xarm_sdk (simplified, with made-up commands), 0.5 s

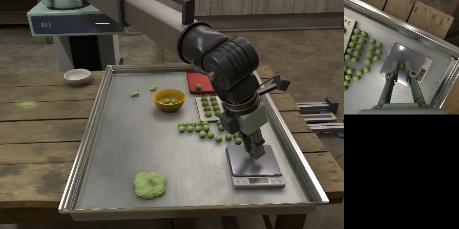R 814 532 51, -16 32 -93, 90 44 0, 15. Camera 1375 340 494, -85 3 -53, 4 100 -2
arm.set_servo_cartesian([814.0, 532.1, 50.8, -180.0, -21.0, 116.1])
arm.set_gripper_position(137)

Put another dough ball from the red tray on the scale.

arm.set_servo_cartesian([815.0, 532.3, 45.9, -179.9, -21.0, 115.7])
arm.set_gripper_position(210)
